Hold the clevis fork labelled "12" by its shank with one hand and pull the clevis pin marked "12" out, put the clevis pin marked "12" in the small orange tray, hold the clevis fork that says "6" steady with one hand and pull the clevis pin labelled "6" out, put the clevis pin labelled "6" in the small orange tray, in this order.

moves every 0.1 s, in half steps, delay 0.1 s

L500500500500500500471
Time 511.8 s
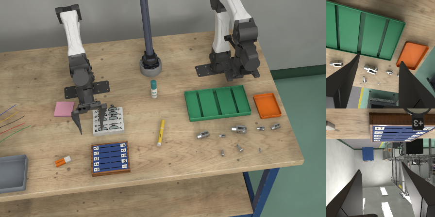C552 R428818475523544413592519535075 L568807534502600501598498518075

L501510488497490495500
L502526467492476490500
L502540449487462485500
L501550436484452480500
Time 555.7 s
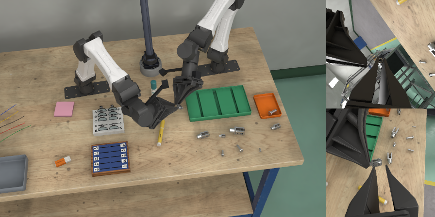C552 R510796489574562526548477416019 L511806492489556418572562532009

R524528512
R521528514507498496500
R516526510
R512524509 L494492499
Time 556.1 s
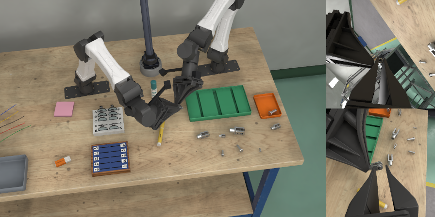C552 R512799490575561526549477416019 L511806492489556418572562532009

L487478495494504507500
L478464488489506512500
L477460486486506513500
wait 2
L495488495495502503500
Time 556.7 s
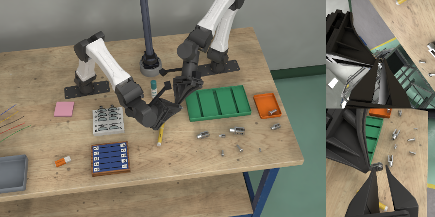C552 R512799490575560526548476416019 L511806492489556418572561532009

R507514506 L509510504503498497500
R501510511510498502500 L511516505505498495500
R498504516514498503500 L511516507505498495500
R496502517
L505512505505500497500
L488490497497502505500
L472468489488506514500
L468462486
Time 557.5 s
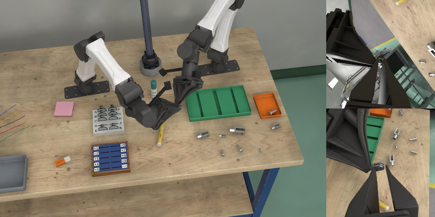C552 R512799491575560528549478415019 L511806492489556418572561532009

hold
L473462485486504513500
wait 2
R501494511507498498500 L486480490492502506500
R502488509505498495500 L495494495497500503500
L497498497500500502500
R501488506 L495494497497500503500
R501488506503498495500 L482476491492504508500
R501490506 L470458487486506515500
R501492504503498497500 L467454484485506517500
R501494504502500499500
hold
R501496502500500498481
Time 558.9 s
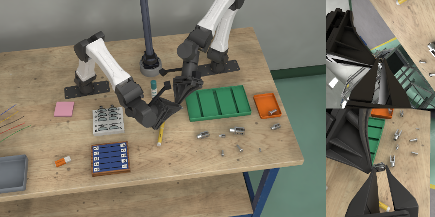C552 R512799491575560528549478415019 L510806492488556418572562532009

hold
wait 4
R493474502499498496500 L485480492492502508500
R485456502496496493500 L500500498500500502500
R479448503 L504506501502498499500
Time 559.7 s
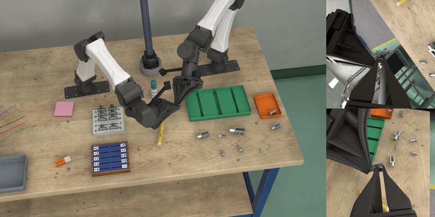C552 R512799491575559528549478415008 L510806492488556418572562532009

R476446504 L505510503503498497500
R472442505
R470442505
R468440504 L507510504
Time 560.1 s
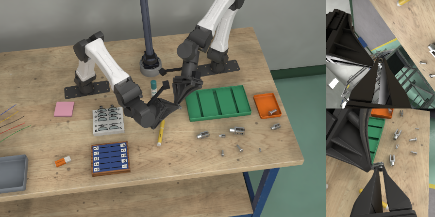C552 R510797490575560528549478416008 L510806492488556418572562531009

R466440504
R467440502
R467440500496498493500
R473442500
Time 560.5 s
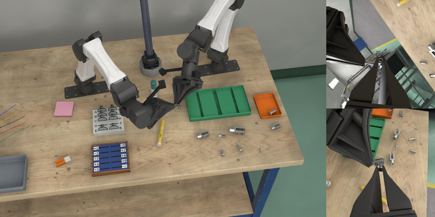C552 R506795489575560528549478416008 L510806492488556418572562531009

R479446501
R484450504
hold
R492456508494498490500
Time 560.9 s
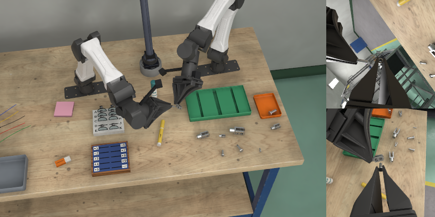C552 R504793488575560528549478415008 L510806492488556418572562531009

R492458506
hold
L509510504505496497500
L532514504510488494500
L561518503516478492500
L596526503523468489500
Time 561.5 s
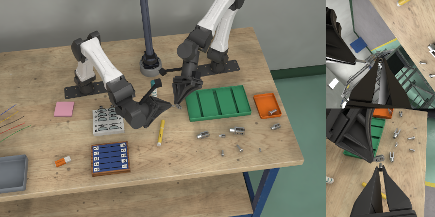C552 R504792488575560528549478416008 L511806492488556418572561532009

R495464505492498492500 L628528501526458486500
R495478503479494495500 L642530500529454484500
R498494501464488497500 L644530502529454482500
R498502500447484497500 L643528504531456481500
